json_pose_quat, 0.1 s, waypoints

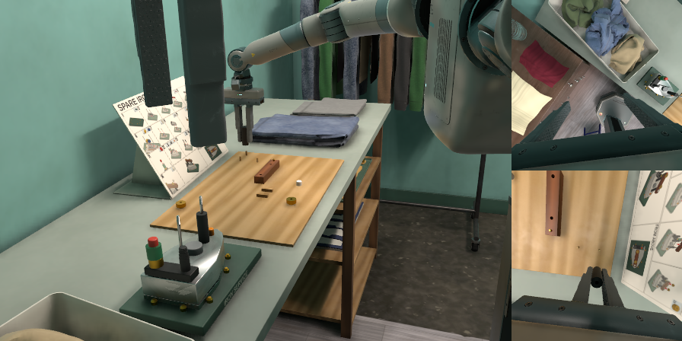R 555 -732 71, 0 0 -100, 96 -27 0, 21. L 443 478 471, 0 0 -100, 50 -86 0, 128. Base. Camera 338 871 565, 11 -93 -35, -99 -10 -4
{"right": {"position": [0.555, -0.732, 0.071], "rotation": [0.000, 0.796, 0.605, 0.001], "gripper": 0.021}, "left": {"position": [0.443, 0.478, 0.471], "rotation": [0.000, 0.966, 0.260, 0.000], "gripper": 0.128}, "base": [0.000, 0.000, 0.000]}

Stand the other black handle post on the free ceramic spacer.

{"right": {"position": [0.556, -0.685, 0.092], "rotation": [0.000, 0.796, 0.605, 0.000], "gripper": 0.012}, "left": {"rotation": [0.002, 0.966, 0.257, 0.000]}, "base": [0.000, 0.000, 0.001]}
